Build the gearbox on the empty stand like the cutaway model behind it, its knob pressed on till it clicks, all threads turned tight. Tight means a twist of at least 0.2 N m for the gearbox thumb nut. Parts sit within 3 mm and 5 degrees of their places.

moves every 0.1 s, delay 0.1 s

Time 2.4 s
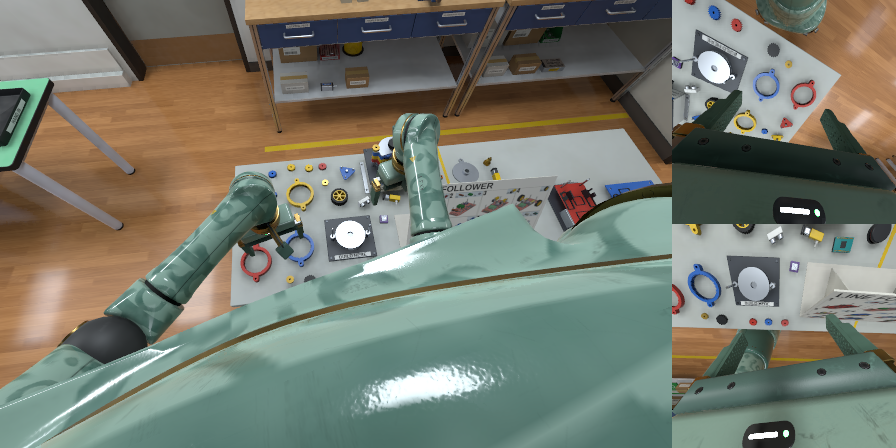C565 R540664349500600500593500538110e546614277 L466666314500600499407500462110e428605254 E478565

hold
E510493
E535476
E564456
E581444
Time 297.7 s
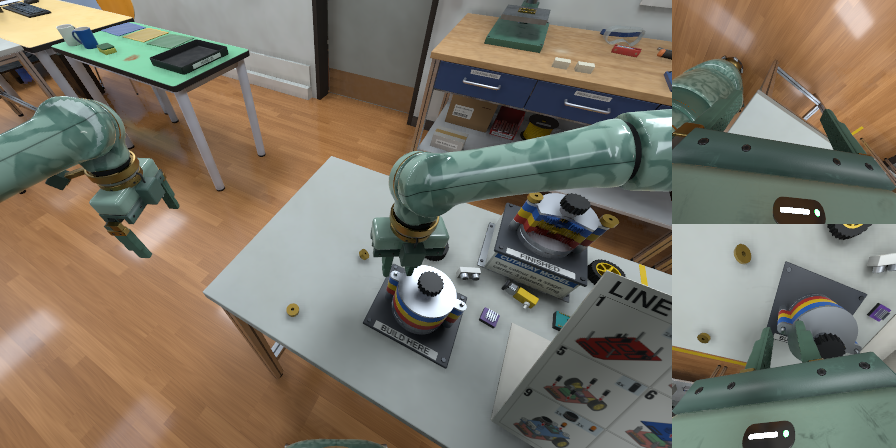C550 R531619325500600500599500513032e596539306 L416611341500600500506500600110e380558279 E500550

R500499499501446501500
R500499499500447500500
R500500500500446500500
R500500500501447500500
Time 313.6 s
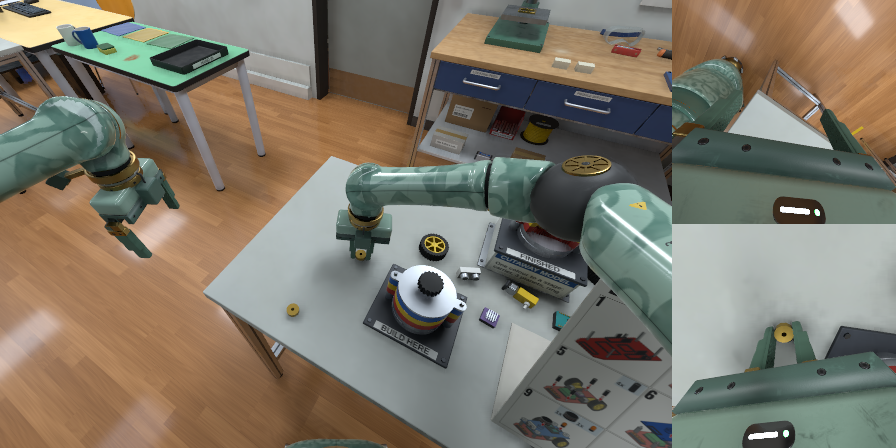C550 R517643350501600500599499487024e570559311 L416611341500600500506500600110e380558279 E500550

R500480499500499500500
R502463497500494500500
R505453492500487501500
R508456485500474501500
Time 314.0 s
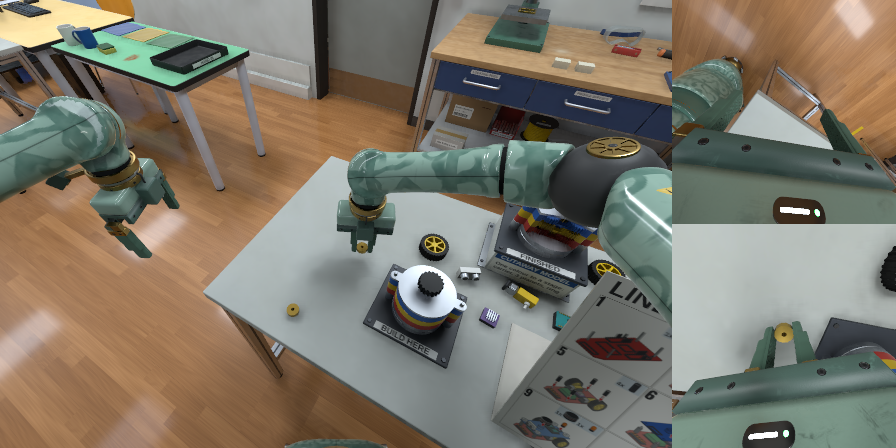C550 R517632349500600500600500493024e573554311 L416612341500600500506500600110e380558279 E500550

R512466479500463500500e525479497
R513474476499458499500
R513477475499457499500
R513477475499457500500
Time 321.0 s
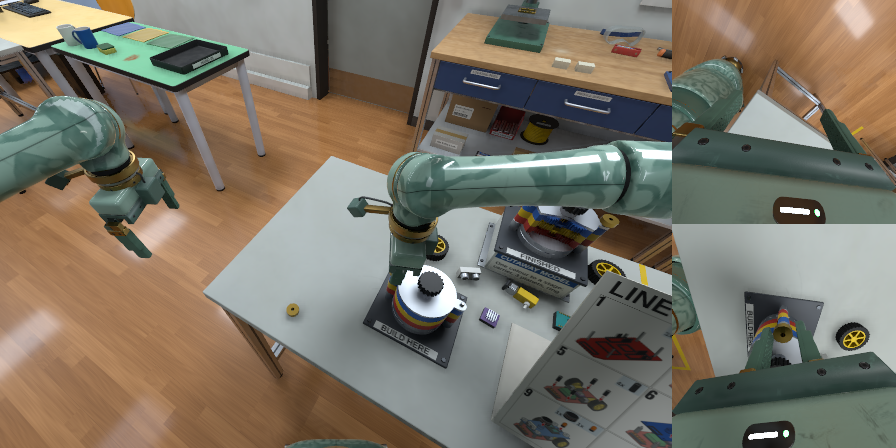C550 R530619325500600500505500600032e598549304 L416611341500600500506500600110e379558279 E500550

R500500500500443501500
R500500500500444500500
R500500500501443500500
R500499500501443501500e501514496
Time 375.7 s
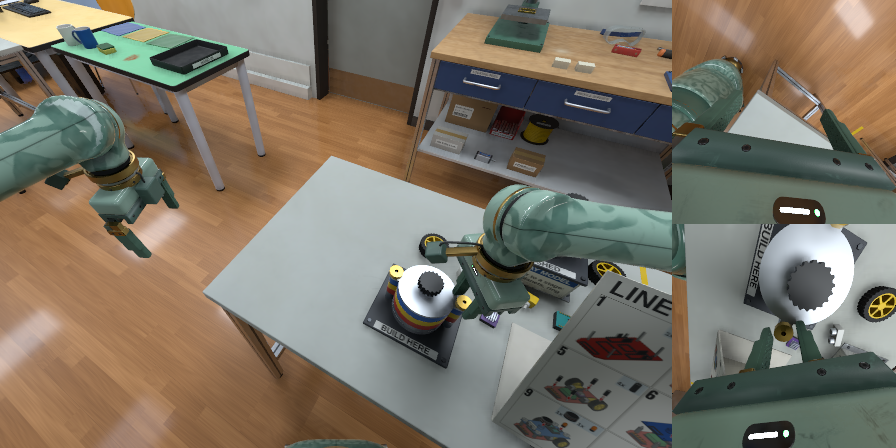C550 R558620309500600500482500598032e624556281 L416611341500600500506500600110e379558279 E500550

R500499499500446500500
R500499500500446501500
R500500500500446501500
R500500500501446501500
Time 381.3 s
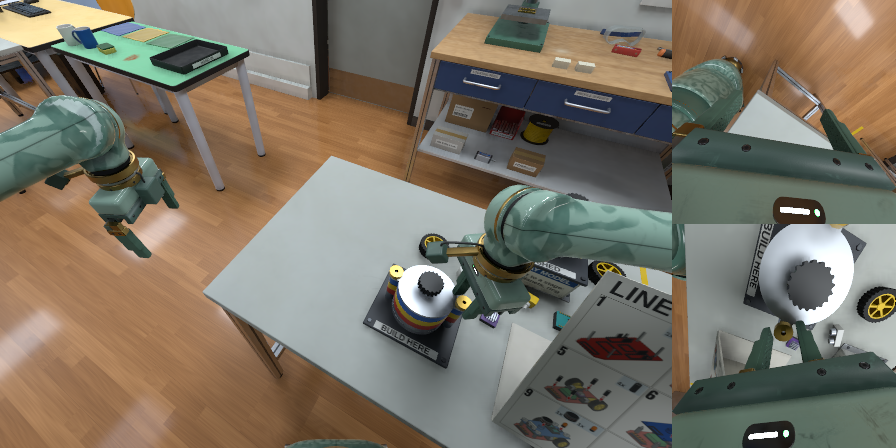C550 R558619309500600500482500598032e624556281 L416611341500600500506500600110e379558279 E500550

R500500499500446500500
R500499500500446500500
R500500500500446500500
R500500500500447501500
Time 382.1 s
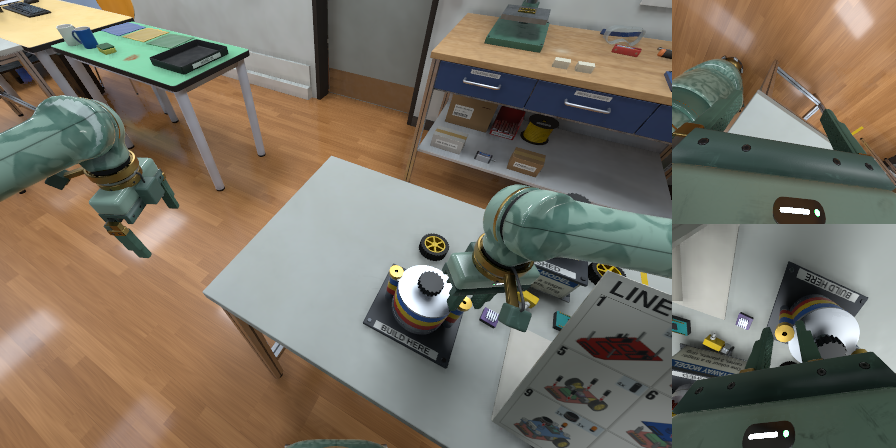C550 R558620309500600500401500483032e624560280 L416611341500600500506500600110e379558279 E500550

R500500500500450501500
R500500499500469500500
R500499499500488500500
hold
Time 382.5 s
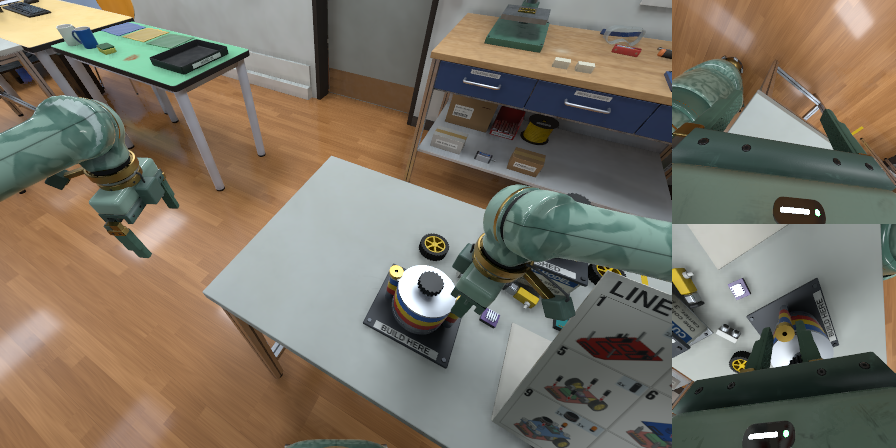C550 R558620309500600500432500426032e624562279 L416611341500600500506500600110e379558279 E500550

hold
hold
R500500500500522500487
R500500500500544500500
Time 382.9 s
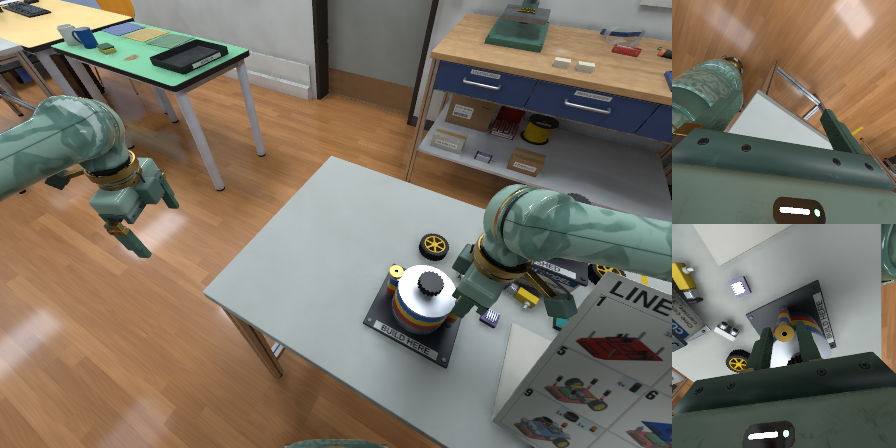C550 R558620309500600500431500427031e624562279 L416611341500600500506500600110e379558279 E500550

R501500500500553499500
R501500500500553499500
R501500500500553499500
R501500500500554499500
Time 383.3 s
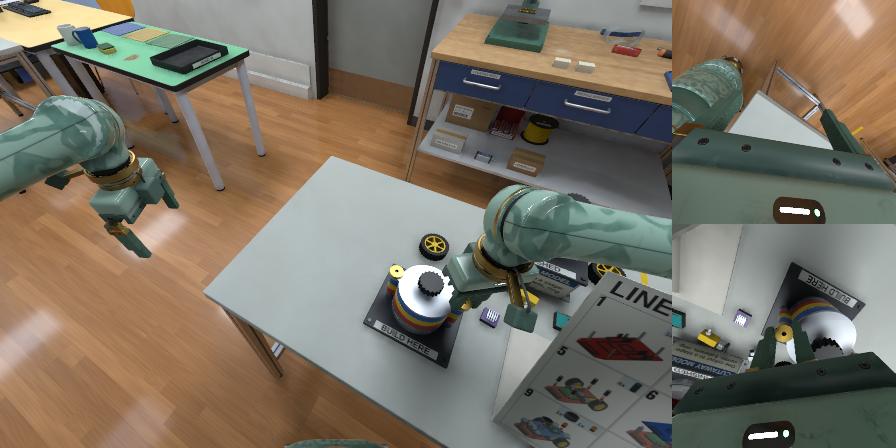C550 R558620309500600500400500495023e624560280 L416611341500600500506500600110e380558279 E500550

R501500500500553499500
R501500500500553499500
R501500500500554499500
R501500500499554499500
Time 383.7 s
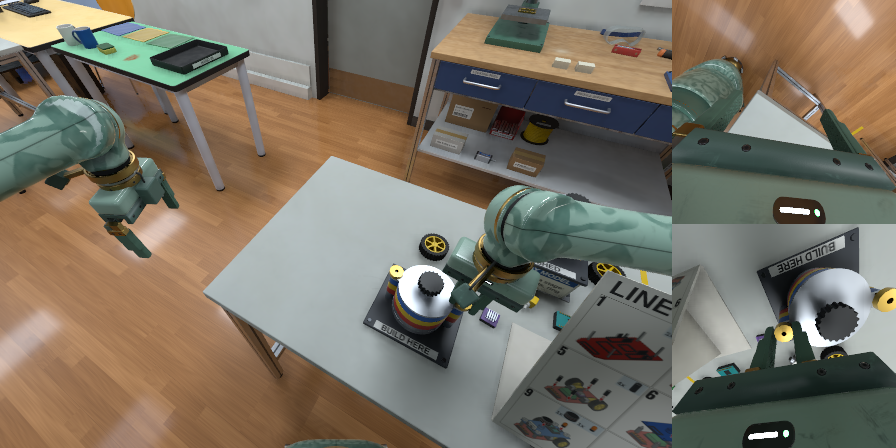C550 R557620309500600500426499567023e624558280 L416611341500600500506500600110e380558279 E500550

R501500500499554499500
R501500500499550499500
R501500500500532499500
R501500500500509500510
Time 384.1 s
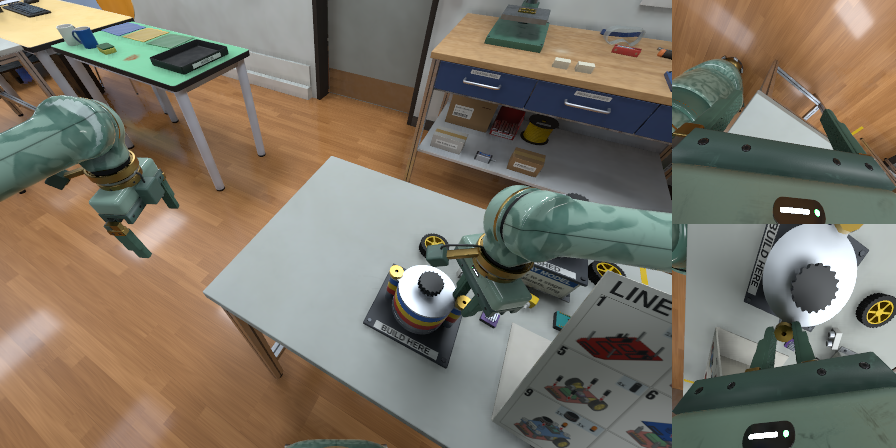C550 R557620309500600500490500599023e624557281 L416611341500600500506500600110e380558279 E500550

R501500500500480500509
R500500499500458500500
R499499499500448500500
R500499499500446500500
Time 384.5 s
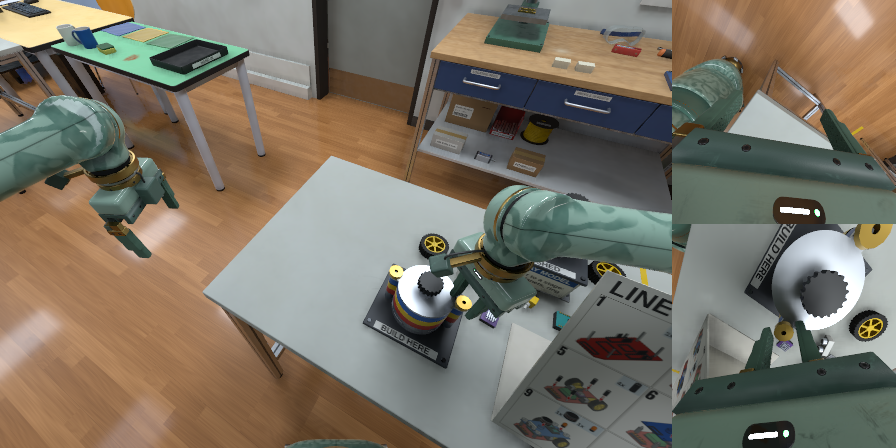C550 R558620309500600500455500589032e624557281 L416611341500600500506500600110e379558279 E500550

R500500500500447500500
R500500500500447500500
R500499500501447501500
R500499499501450501500
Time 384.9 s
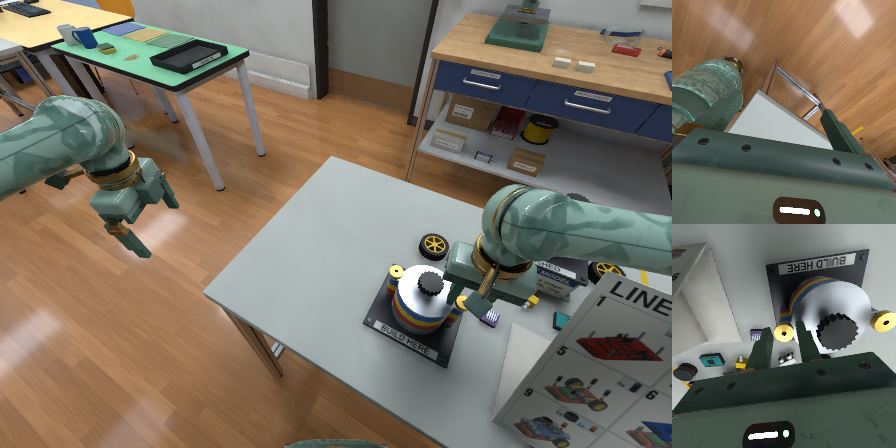C550 R557620309500600500405500531032e624559281 L416611341500600500506500600110e379558279 E500550

R500500499500469500500
R500500500500490500468
R500500500500511500500
R500500499500525500500
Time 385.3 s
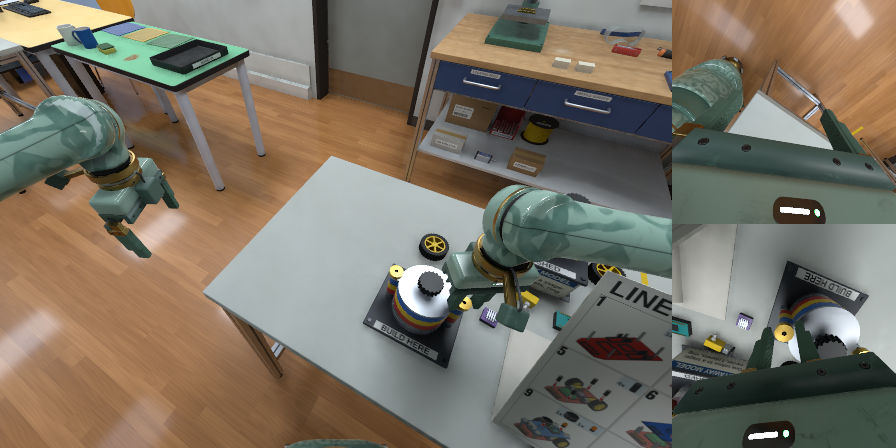C550 R557620309500600500400500497023e624560280 L416611341500600500506500600110e379558279 E500550

R501500499500532500500
R501500499500532500500
R501500499500528500500
R501500499500524499500
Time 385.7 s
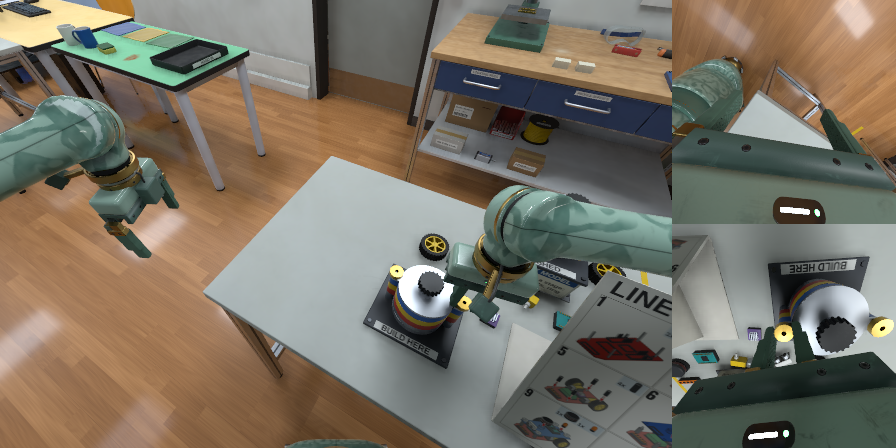C550 R558620309500600500408500539023e624559280 L416611341500600500506500600110e380558279 E500550

R500500499500523499500
R500500499500521500500
R500500499499514500500
hold
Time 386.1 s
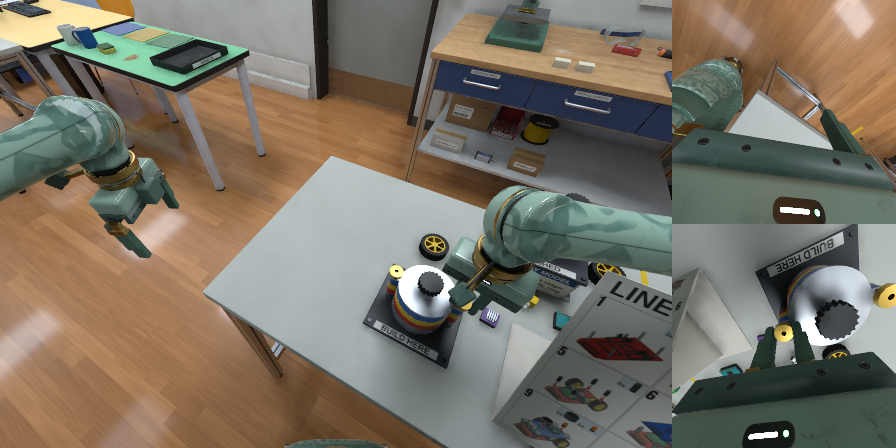C550 R557620309500600500423500564023e624558280 L416611341500600500506500600110e379558279 E500550

hold
R501500499500502500511
hold
hold
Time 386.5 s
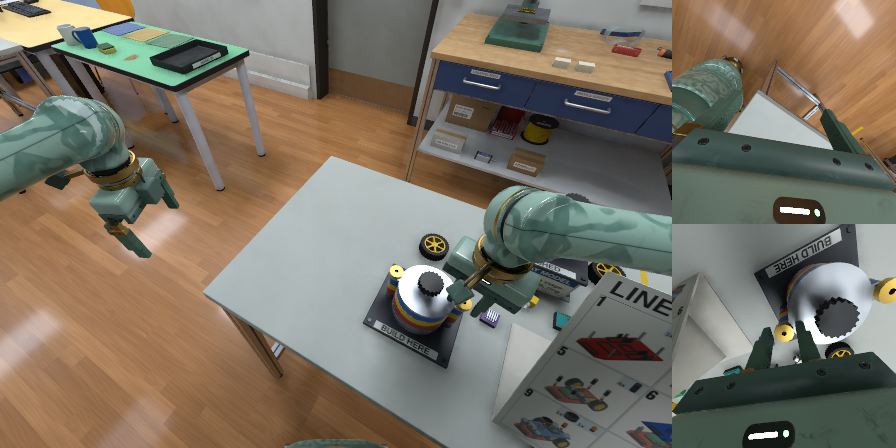C550 R558620309500600500425500566034e624558280 L416611341500600500506500600110e379558279 E500550

R500499500
R499498500
R499490500
R501480501
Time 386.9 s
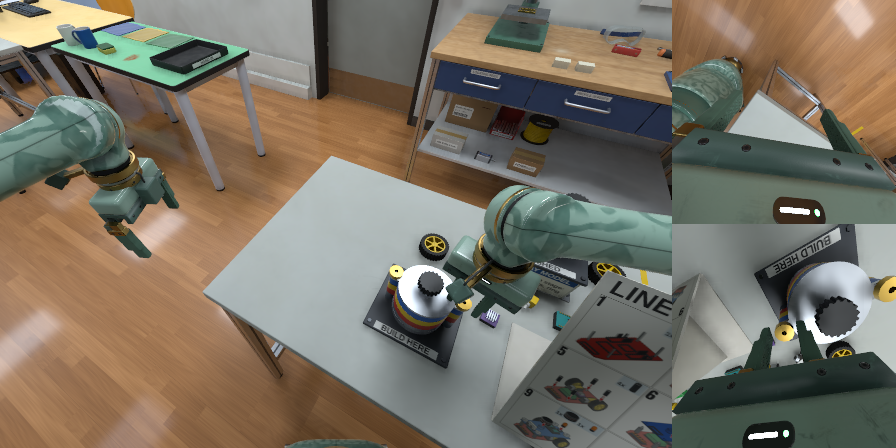C550 R557619309500600500425500567034e624558280 L416611341500600500506500600110e379558279 E500550

R506465505
R513454511
R526460523
R540471532
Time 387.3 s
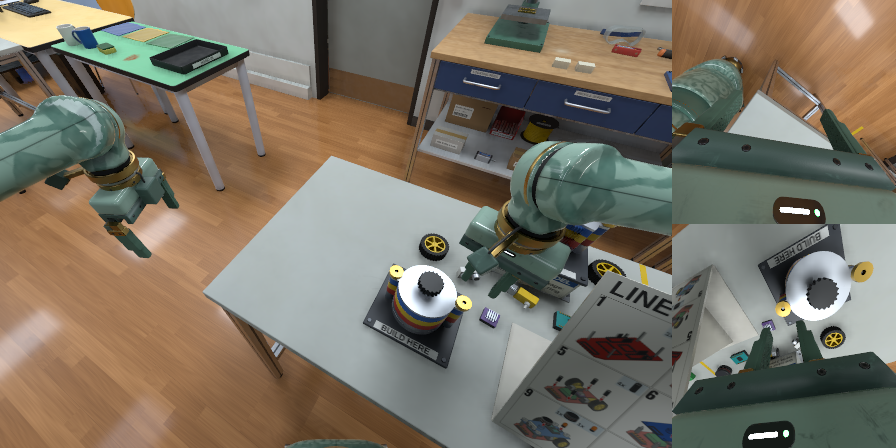C550 R561604312500600501425499566034e626551280 L416611341500600500506500600110e379558279 E500550

R551475524
R555475507
R552476485500500499500
R545480470
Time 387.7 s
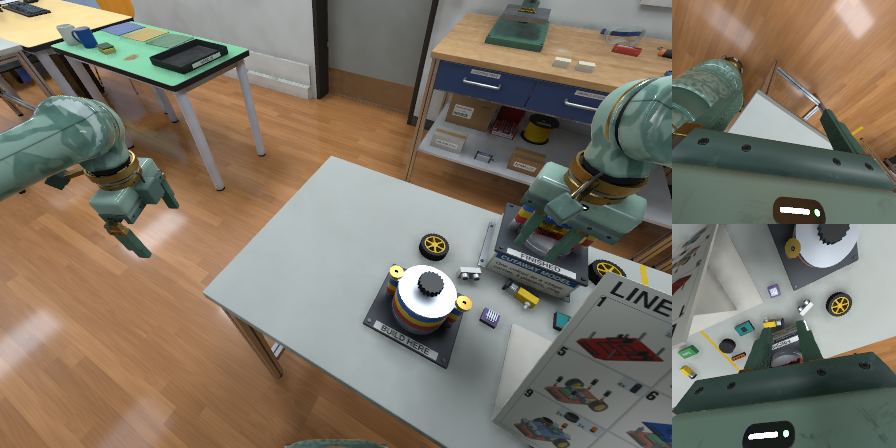C550 R583593319499600500425499567034e633544270 L416611341500600500506500600110e379558279 E500550

R532485472
R519491480
R509496490
hold
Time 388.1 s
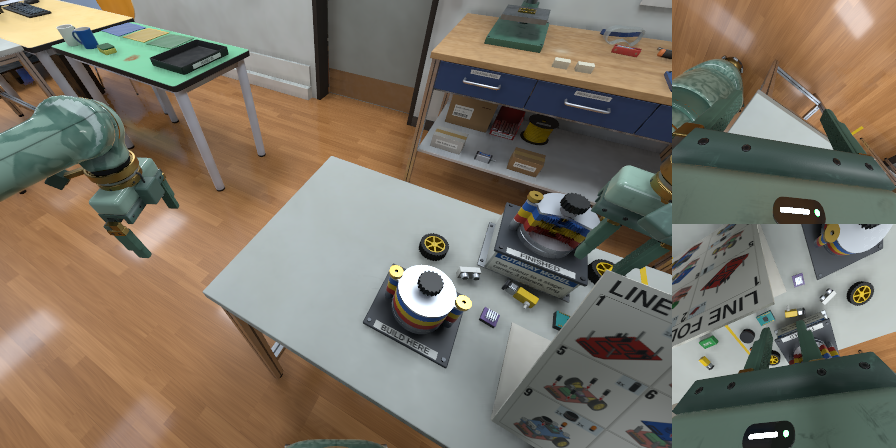C550 R595587309500600500425500566034e639541253 L416611341500600500506500600110e379558279 E500550

hold
hold
hold
hold
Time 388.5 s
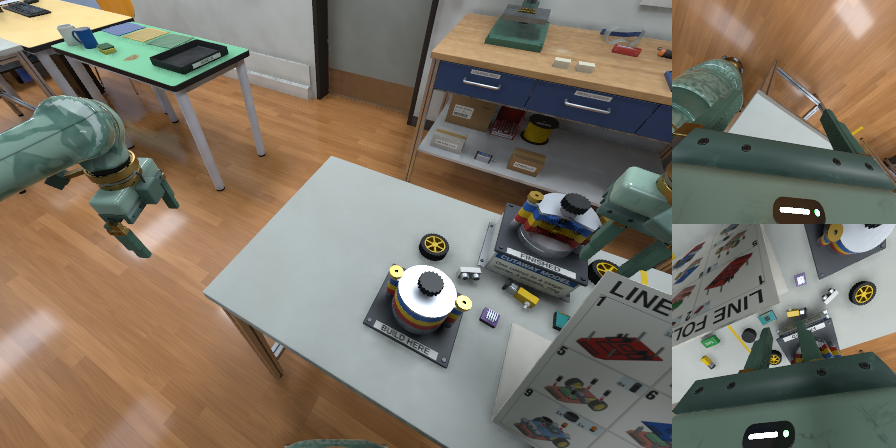C550 R595587309500600500425500566034e639541252 L416611341500600500506500600110e379558279 E500550

hold
hold
hold
hold
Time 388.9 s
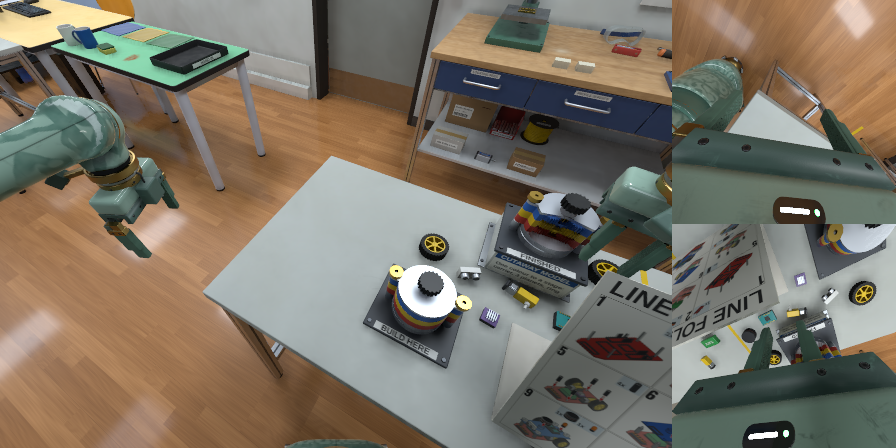C550 R595587309500600500425500566034e639541252 L416611341500600500506500600110e379558279 E500550

done
